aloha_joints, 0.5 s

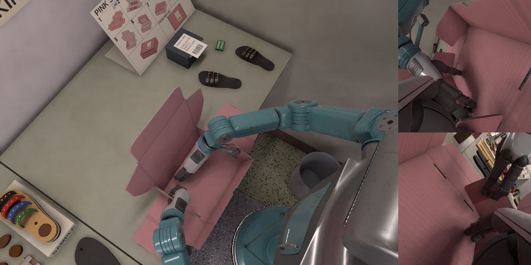R joints 47 17 -52 91 50 -63 -35, 508 -7 814, 23 -2 -97, 18 98 2, 96, tips 15 -13 123, 22 106 124, 4 107 125. L joints 31 32 -30 112 55 -68 -60, 492 127 860, 49 0 -87, 0 100 0, 0, tips 13 -40 124, 21 -51 126, 3 -52 123. Torso joints 286. Base. Camera 318 219 1818, 22 -32 -92, -85 -53 -1
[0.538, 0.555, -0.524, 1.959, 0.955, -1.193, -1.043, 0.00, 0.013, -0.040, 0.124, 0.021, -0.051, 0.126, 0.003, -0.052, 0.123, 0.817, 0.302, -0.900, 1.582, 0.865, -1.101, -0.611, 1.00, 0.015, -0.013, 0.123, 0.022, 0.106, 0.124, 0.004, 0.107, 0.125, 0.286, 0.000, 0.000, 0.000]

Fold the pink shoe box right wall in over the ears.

[0.489, 0.563, -0.523, 1.970, 0.946, -1.179, -1.046, 0.00, 0.020, -0.072, 0.108, 0.019, -0.030, 0.115, 0.004, -0.043, 0.120, 0.798, 0.296, -0.912, 1.549, 0.845, -1.082, -0.606, 0.92, 0.029, 0.013, 0.127, 0.021, 0.090, 0.127, 0.004, 0.105, 0.126, 0.285, 0.000, 0.000, 0.000]
